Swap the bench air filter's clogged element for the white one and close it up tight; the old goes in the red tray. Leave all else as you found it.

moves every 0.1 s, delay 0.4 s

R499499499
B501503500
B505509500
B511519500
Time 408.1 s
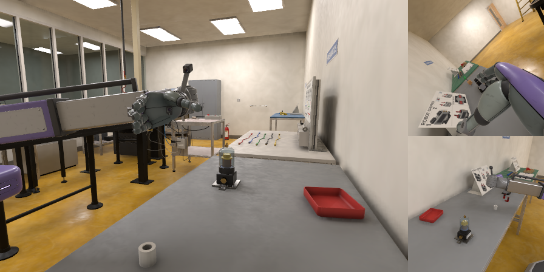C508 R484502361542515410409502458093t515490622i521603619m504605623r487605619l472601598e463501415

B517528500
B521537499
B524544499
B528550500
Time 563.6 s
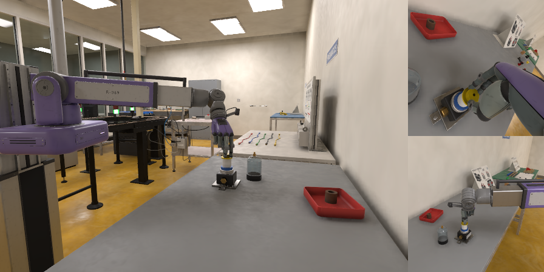C508 R522547469501600501496501400016t513531621i527563622m503563621r492529564l483531557e497495492

R499499498500508501500t504513496i498490498m501496498
Ri498489497
Rt505524490i497484495m500490496r499500499l500500502
Rt507535482i496478492m500484493
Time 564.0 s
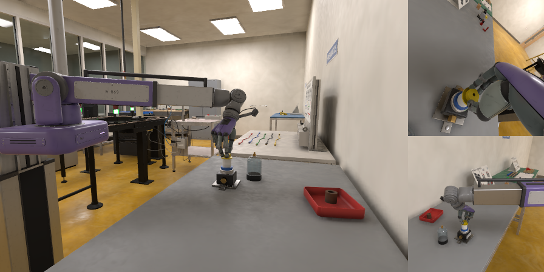C508 R522547469501600500439500421019t514530621i524565623m505564622r492529564l483531556e511495489

Rt505525490i498485496m500489496l500500501
Rt501506498i500497499m500498499r501500500l501500500
Rt500499500i501501500m500501500
Rt500499500i500501500m500502500
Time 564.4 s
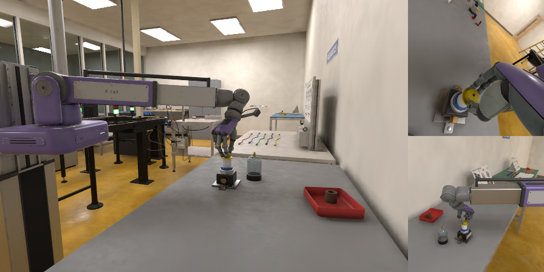C508 R522547469500600500436500423019t514530621i523565623m506563621r492529564l483531557e512496489

R500499499500498500500t500499500i500501500m500502500
R500499499500493500500t500499500i500501500m500502500
R499499499501483500500t501496500i500504500m500504500
R499499499501467500500t501494500i500506500m500507500r499500503l500500505
R499499499500452500500r499501507l499500505
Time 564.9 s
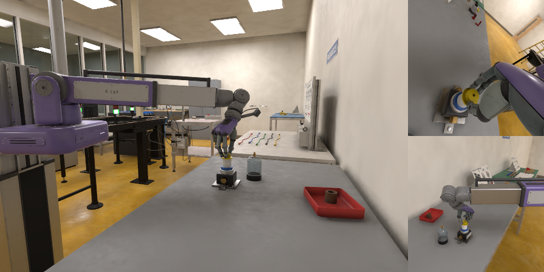C508 R522547469500600500436500423024t513527621i524566623m506566622r493529564l483531556e512496489

R498499499499445500500t501498501m501503501r499500505l499500510
R498499499500443499500i499501500r499500503l499500505
R498499499500443499500r499501503l500500506
R499498499500443499500r499501503l501500505
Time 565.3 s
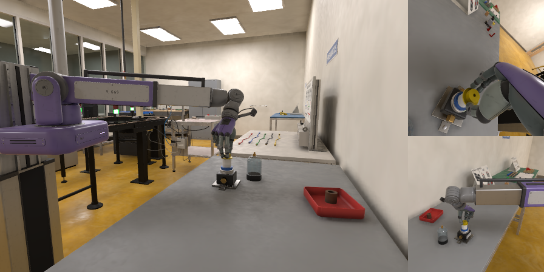C508 R522547468500600501472501404034t514523621i524572623m506572622r493529568l483531559e502495492

R499499500500444499500r500501503
R498499500500444499500m500501500r500501503l500501502
R498499499501444499500r500501503l500501502
R499498498501444499500
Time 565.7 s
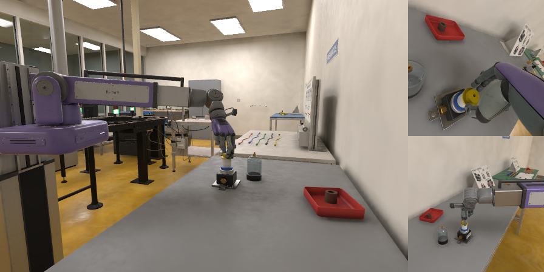C508 R522547468499600500547501412035t515522622i523573623m506573623r492530573l482531566e482495487

R500498498501443499500l500501502
R500499498501444498500
R500499498502444499500
R499499498502444499500
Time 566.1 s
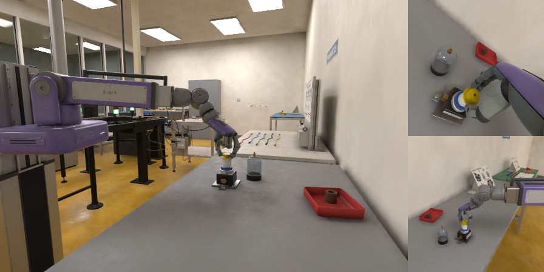C508 R522547469498600499595502470036t515522622i523573623m506573623r492531577l482531569e470495473

R500498499502443500500
R500498500502443500500
R500498499502443500500
R500499499501443500500
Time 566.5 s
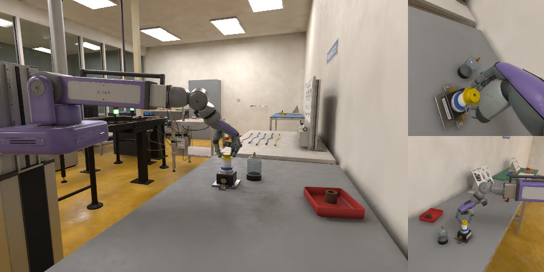C508 R522547468499600498590501544036t515522622i523573623m506574623r492531578l481532570e474495457

R500499499501443501500
R500499500501443502500
R500499500501443502500
R500499500501447501500t500503500i500499500m500497500
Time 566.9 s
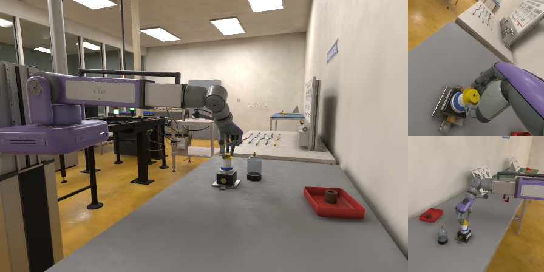C508 R522547468501600499533501594036t515522622i523573623m506574623r492531578l481532570e491495446

R500498499500459501500t500506500i500495500m500494500
R499498500500473501500i500492500m500495500
Rt500505500i500495500m500495500
R499499500500496501500t500505500i500496500m500495500
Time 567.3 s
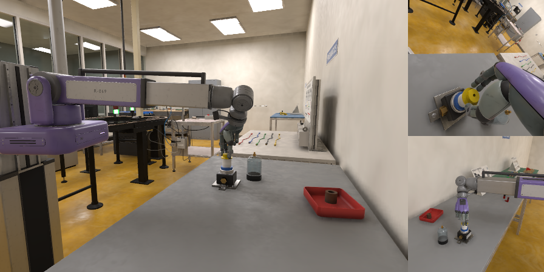C508 R522547468501600500459500591035t515523622i523573623m506573623r492531578l481532570e511495448

Rt500503499i500499500m500499500
R499499499500504501500t502519493i499491498m499491496r500499497l501500498
R499499499500514500500r500499496l502500497
R499499499500526500500t502521493i499489498m499488496r500499496l502499496
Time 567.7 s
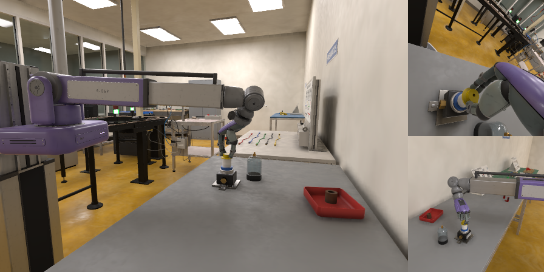C508 R522547469500600500439500579024t515528623i523567623m506567623r492531578l481532570e517495452

R498499500500541500500t503520492i499488497m500491497r500499496l501499496
R499499500500551500500t503522492m500491497r500499496
R499499500500557499500t503523491i498488497m500490497r500499496l501500498
R499499500500557499500t504524490i497488497m500490496r500499496l501500498
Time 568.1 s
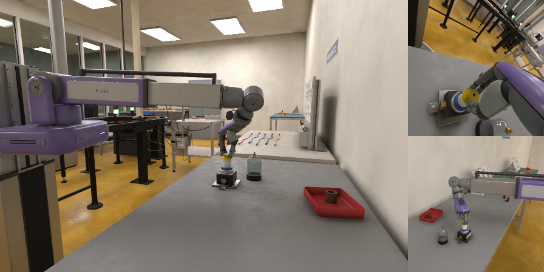C508 R522547468500600500453500588020t515530622i524565623m506565622r492531575l482532567e514495449

R499499500500558499500t504525490i497487497m500489496
R499500500500557499500t504527488i498486496r500500497l501500498
R499500500500557499500i498485496m499489495r500500497l501500498
R499500500500557499500t504528487m499488495r500500496l501500498
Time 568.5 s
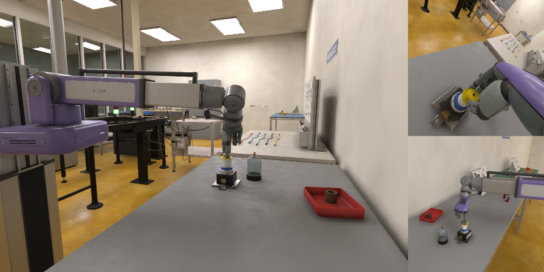C508 R522547468499600499525501597019t515530622i524564623m506564622r492529571l483531563e495495446

R499500500499558499500t505529487r500500496l501500498
R499499500499558499500t504528488r500500496l501500498
R499499500499558499500t504526489i497486496m500489496r500500496l501500498
R500499500499557499500t503523490i498487496m500490496
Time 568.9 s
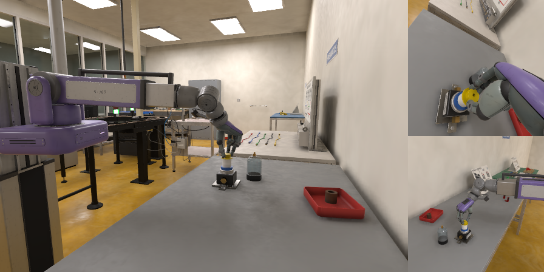C508 R522547468498600500586501551019t515530622i524564623m506564622r492529568l483531561e476495454

R500499500499557499500t503520492i498489497m500492497r499500497l500500499
R500499500498558500500t503518493i498490497m500493497
R500499500498558500500
R500499499499558500500t503519493i498489497m499492497
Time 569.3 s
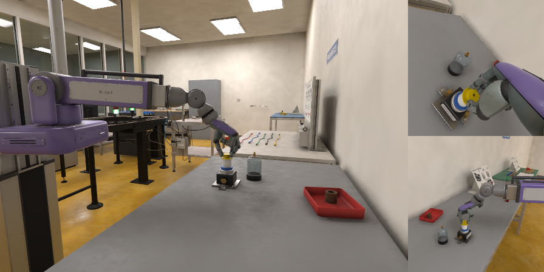C508 R522547468499600501597501475019t515530622i524565623m506564622r493529565l483530558e469495471

R500499499499558500500t504527489i498485496m499488496
R500499499499556501500t506533484i497481495m499484494
R500499499499551501500t506535482i497481494m499484493
R500499499499545501500t507534484
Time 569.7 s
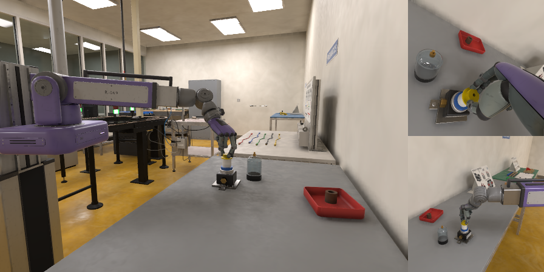C508 R522547469500600501551501414020t515530622i524565623m507565622r492529564l482530557e479495486

R499499499500538501500t507531486i497483495m500486494
R499499499500532501500t507528488i497485496m500487495
R499499499500527501500t507524491i498488497m500490496
R499499499500523501500t507519493i498490497m500492497
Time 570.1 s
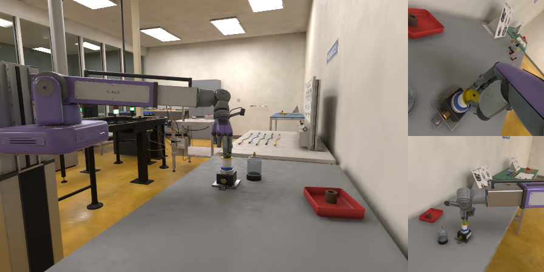C508 R522547469501600500483500401018t513531622i524564623m505564622r492529564l482530557e498495492

R499499499500519501500t507514496i498492498m500494498
R498499499500514501500t508511497i498494498m500495498
R498499499501508500500i498494499
Rt510515495i498493498m499493497
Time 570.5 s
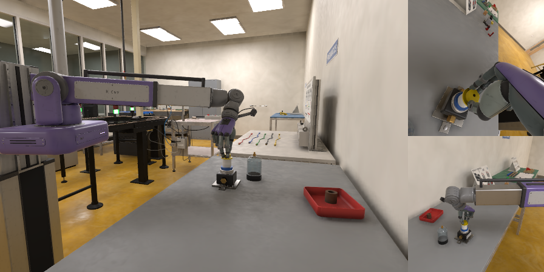C508 R522547469501600500447500415019t512530622i524564623m506565623r492529564l482530557e509495491

Rt510523492i498489497m499490496
R499499500t511526489i498487496m499488495
Rt510525490m499489496
Rt505511497i498495499m500495498r500500499
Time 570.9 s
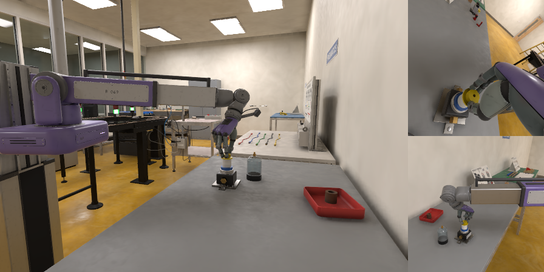C508 R522547468500600500436500423021t512529622i524564623m506565623r492529564l482530557e512495489

Rt500499500i499500500m501500500r500501500
Ri499501500m500501500r499500500
Rt501498500i500501500m500501500r499500500
Rt501499500i500501500r500500499
Rt501498500i500502500m500502500
Rt501494500i500505500m500505500r500500502l500500502
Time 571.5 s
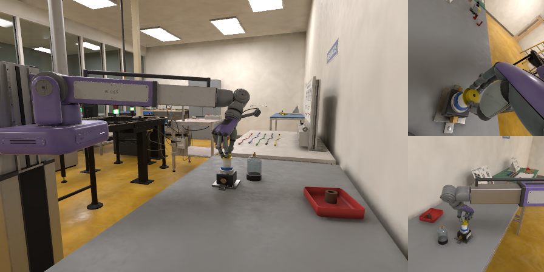C508 R522547468500600500436500423022t511529622i524565623m507566623r492529564l482530557e512495489

Rt502492500i499510500m500509500r500499505
Ri500508500m500507500r499501510l500501506
Rt502496500l501500508
Rt501499500i500501500r499502508l500502510
Rr500502505l500501508
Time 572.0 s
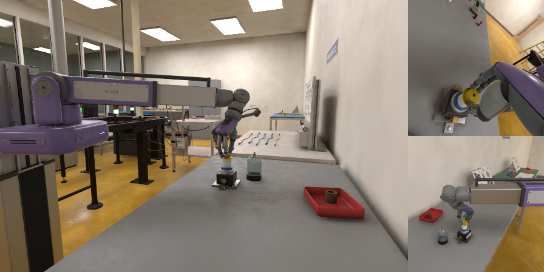C508 R522547469500600500436500423030t513524622i524569623m506570623r492529565l482530558e512495489

Rl500501502
Rl500501502
Rl500501502
hold
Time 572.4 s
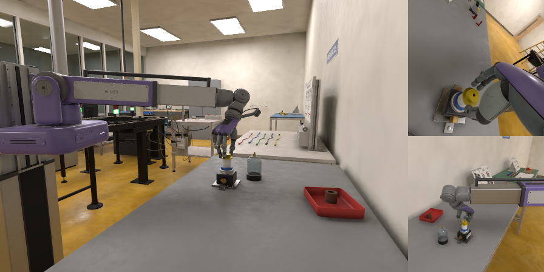C508 R522547469500600500436500423041t514519622i524576623m506576623r491530576l482531567e512495489

hold
R499490499t501498500i500502500m500502500
R500481499500498500500t501494500i500506500m500506500
R504480502500492500500t500491500i500509500m500509500
R509486505500486500500t500489500i500511500m500511500
R513492507500482500500t500489500i500510500m500510500
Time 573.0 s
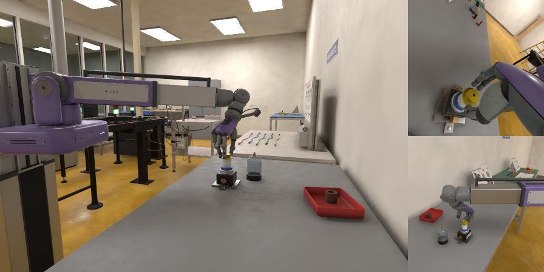C508 R522546469500600500436500423042t515519622i524576623m506576623r491531578l482532570e512495489

R515494508500481500500
R516495508500480500500
R516497509500480499500
R516498509500479499500
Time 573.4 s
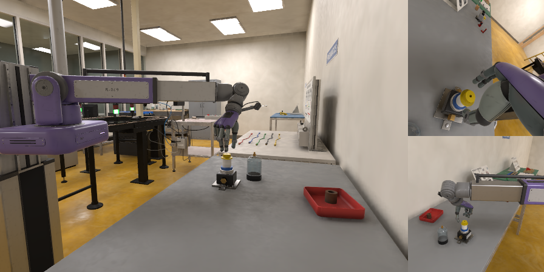C508 R526540470500600500449500414065t515508622i524588623m506587623r491531578l482532570e512490492

R516498508500480499500
R516499508500480499500
R516499508500480499500
R516500509500480499500
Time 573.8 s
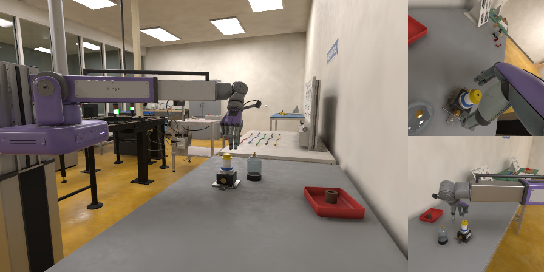C508 R532539474499600500475500403071t515504622i524591623m506591623r491531578l482532570e511489497

R516501509500480499500
R516502508500480499500
R515502508500480500500
R515503508500480500500
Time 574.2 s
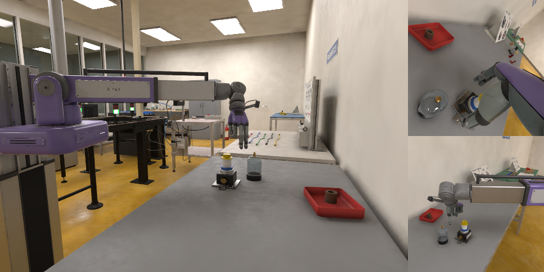C508 R539539478500600500503500400072t515504622i524591623m506591623r491531578l482532570e510489500

R515504508501480499500
R514506507501481499500
R511508506500483499500
R507509504500486499500
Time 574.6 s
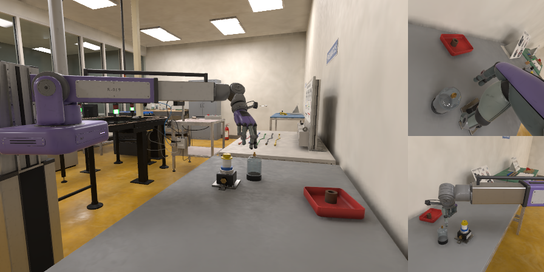C508 R546541481499600499530500405072t515504622i524591623m506591623r491531578l482532570e510490502

R503507502501490499500
R501503499501495500500
hold
R499499499
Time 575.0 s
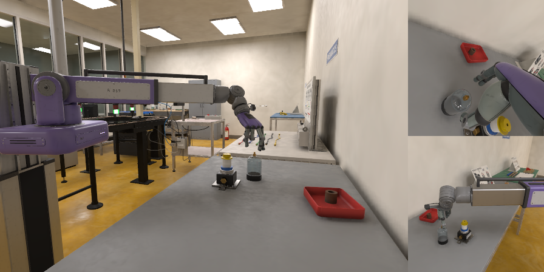C508 R551544484500600499552500414072t515504622i524591623m506591623r491531578l482532570e509493501

R498499499500500499500
hold
hold
R499509497
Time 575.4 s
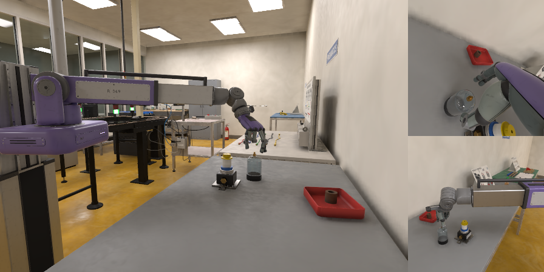C508 R552545484499600500556500417072t515504622i524591623m506591623r491531578l482532570e509493500

R498519496
R498526496
R498527498t500502500i500499500m500499500
R498523499t500505500i500498500m500498500
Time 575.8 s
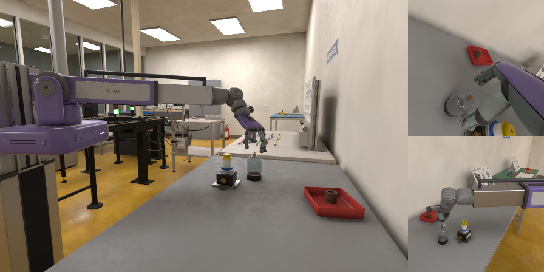C508 R551546484500600500556500417072t515504622i524591623m506591623r491531578l482532570e508495500

R498517499t500514500i499494501m500493500r500499496l501499498
R499508499t500501500i500499500m500499500r500500499l500500501
Rt500497500i500501500
Rr500500501
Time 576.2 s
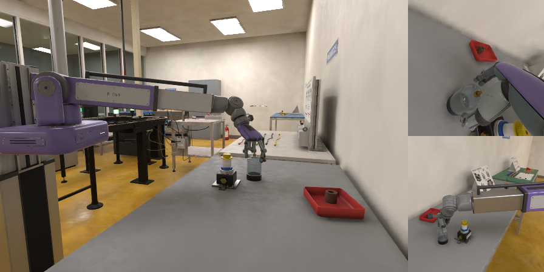C508 R551557484500600500556500417069t515506622i524590623m506590623r491531578l482532570e508504499

Rt500498500i500501500m500498500
Rt500504500i500496500m500493500
Rt500508500i500492500m500490500
Rt500511500i500490500m500495500
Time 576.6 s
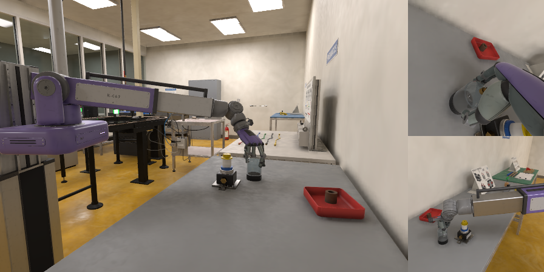C508 R551559484500600500556500417066t515507622i524589623m506588623r491531578l482532570e508506499

Ri500496500m500495500
Rt500496500i500496500m500499500
Rt500506499i500495500m500494499r500500498l501500499
Rt501518496i499489499m500488497r500499496l501499497
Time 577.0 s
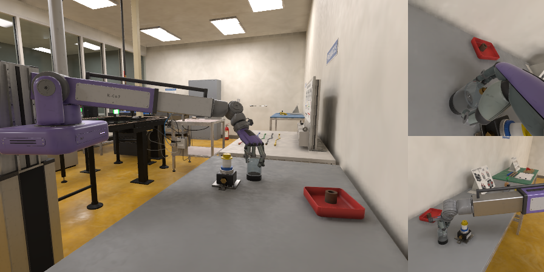C508 R551559484500600500556500417054t515512622i524582623m506581623r491531578l482532570e508506499

Rt502530493i499487499m499485496l502499496
Ri499487499r500499496l502499496
Rt502531492i498483498m500482496r500499496l502500496
Rr500499496l501499496
Rr500499496l501499496
Rr500499496l501499496
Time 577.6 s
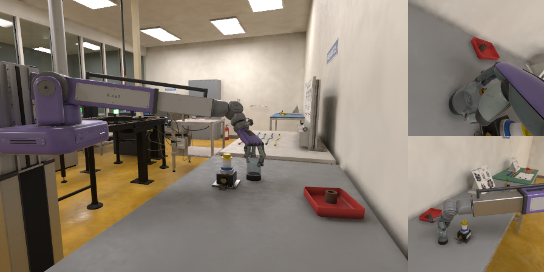C508 R551559484500600500556500417051t515513622i524579623m506579623r492531575l483531567e508506499

R499494499500499500500r500499496
R499486499500498500500r500499496l500500498
R498478499500494500500t502529492i499485498m499484496r500499496l500501498
R498474498500488500500
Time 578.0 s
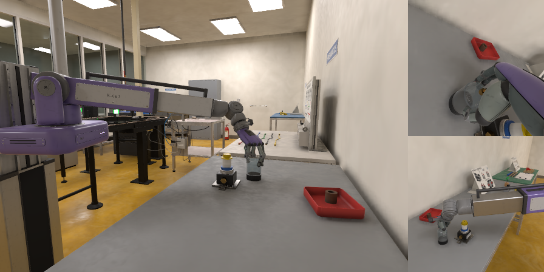C508 R551559483500600500556500417050t515513622i524579623m506578623r492529571l484530562e508506499

R497472497500483500500t502528493r500500496l500501499
R495471497500480500500t502527493i498486498m500485496l500501499
R493471497501480499500
R491473495501480499500t502526493r500500497
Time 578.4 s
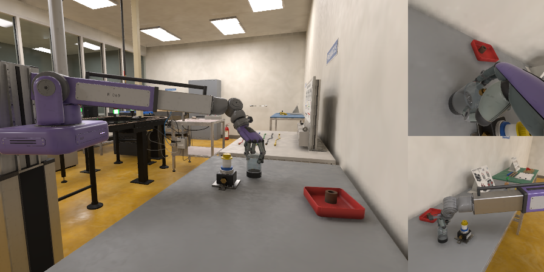C508 R551554484500600500560500420050t515513622i524579623m506578623r492528568l483530559e506500498

R489473493500480500500
R487474493500480500500t502528493r500501498
R485476492500480500500
R483478490500480500500
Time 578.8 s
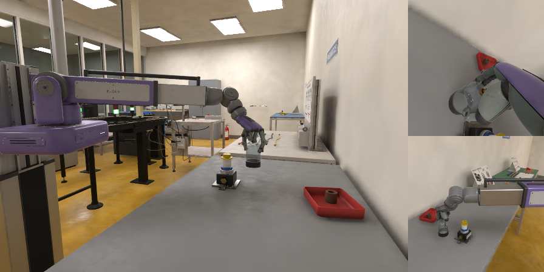C508 R549543483500600500579500439050t515513622i524579623m506578623r492528565l483531557e499491491

R481480489500480500500
R479483488501480500500
R478485488501480500500
R477487487501480500500
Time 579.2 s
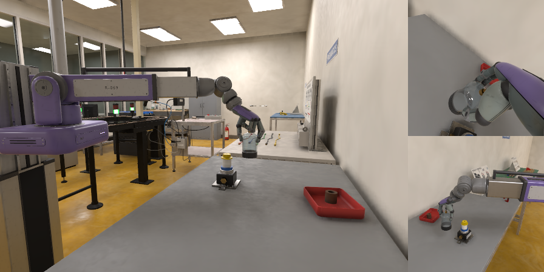C508 R544533480500600499593500464050t516513622i524579623m506578623r492529564l483531556e491483483

R476490487500480500500
R475493487500480500500
R475497487500481500500
R476500486500482500500
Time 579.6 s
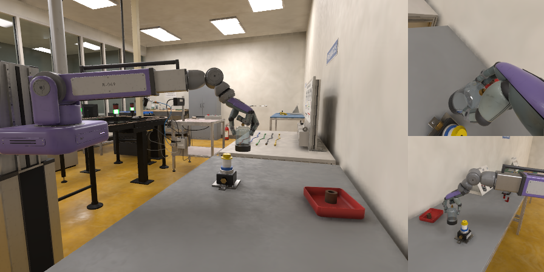C508 R536527476500600500600500490050t516513622i524579623m506578623r492529564l483531557e482478473

R480503489500484501500
R487505493501487501500t501528493i498485499m500484496
R493505496501492501500
hold
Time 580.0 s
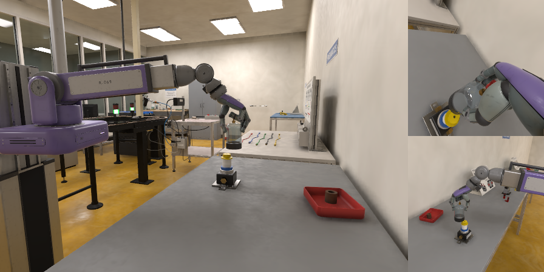C508 R527525471501600500598499517050t516513622i524579623m506578623r492529564l483531557e474477463

hold
R499499499t501530492i499484498m501483496
Rt501531491
Rm500483495
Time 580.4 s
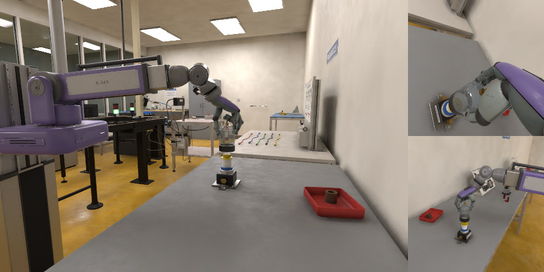C508 R522527469500600500595500532050t515513622i523579623m506578623r492529564l483531557e472479459

Rt502529492
R500504499t502526493i498486498m499484496
R501513499t502525494m500485496
R501523499t502524494i498487498m500486496
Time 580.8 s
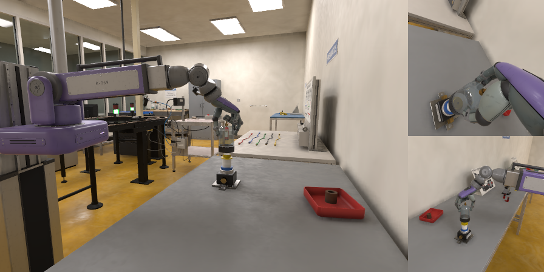C508 R522527468500600500595500532050t514514622i524578623m507579623r492529564l483531557e472479459

R500529499i498488499
R499528499t502523495m500487497
R499525500t502525494i498487499m500486497
R499519500t502527493i498485498m500484496
